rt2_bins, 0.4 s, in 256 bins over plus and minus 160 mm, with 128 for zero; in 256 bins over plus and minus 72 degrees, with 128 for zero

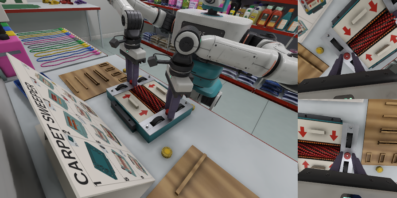R 431 -152 64, 0 0 -100, -21 -98 0, 36. L 472 90 66, 0 0 -100, -69 -73 0, 36. Base. Camera 821 239 428, -62 -45 -65, -64 77 8

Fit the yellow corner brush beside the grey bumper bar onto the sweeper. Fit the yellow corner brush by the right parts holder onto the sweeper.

0 126 126 143 128 128 128 183 126 128 143 128 128 129 184 128 128 128
